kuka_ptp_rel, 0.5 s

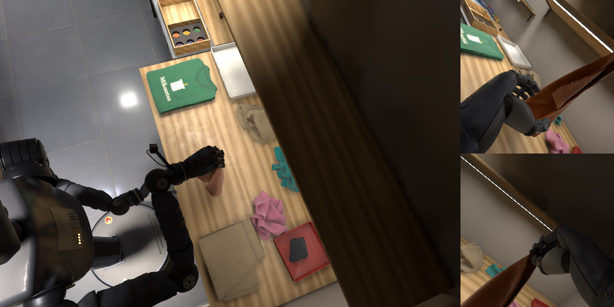R joints 63 7 -59 107 0 -91 57, 596 61 1273, 57 8 -82, 81 11 57, 0, tips 17 48 122, 23 58 127, 4 52 125, -12 48 122, -28 55 108. L joints -21 8 -38 119 -83 -51 161, 431 77 1051, 89 -43 -14, -43 -90 0, 54, tips 15 -13 124, 21 -81 125, 4 -81 125, -13 -82 122, -28 -84 110. Torso joints 856. Base. Camera 477 -191 2136, 18 27 -95, 92 -38 7

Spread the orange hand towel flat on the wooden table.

R: PTP_REL {A1 -0.13, A2 0.06, A3 -0.07, A4 -0.03, A5 -0.09, A6 0.14, A7 0.07}
L: PTP_REL {A1 2.72, A2 2.19, A3 0.88, A4 4.91, A5 12.54, A6 -1.59, A7 -11.52}
L: GRIP(53.5)
L: SET_index({index_x 0.0, index_y 1.2, index_z 0.0})
SET_torso({t1 1.2})
